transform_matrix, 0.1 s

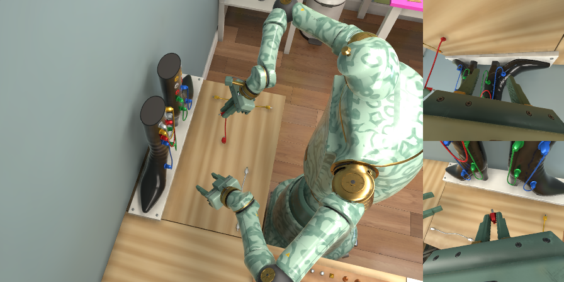R 461 -68 207, 52 26 -82, 44 -90 -1, 14. L 469 177 129, 67 -47 -57, 58 82 0, 60. Base. Camera 348 730 1459, 9 -47 -88, -97 -22 2
right matrix: 0.735 0.441 0.515 0.461 0.358 -0.897 0.258 -0.068 0.576 -0.005 -0.817 0.207; gripper: 0.014
left matrix: -0.465 0.576 0.672 0.469 0.330 0.817 -0.472 0.177 -0.821 0.002 -0.571 0.129; gripper: 0.060
base: 0.000 0.000 0.000

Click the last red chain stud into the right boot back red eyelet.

right matrix: 0.752 0.395 0.528 0.463 0.319 -0.919 0.233 -0.076 0.577 -0.006 -0.817 0.225; gripper: 0.000
left matrix: -0.464 0.577 0.673 0.460 0.330 0.817 -0.473 0.120 -0.822 0.002 -0.569 0.124
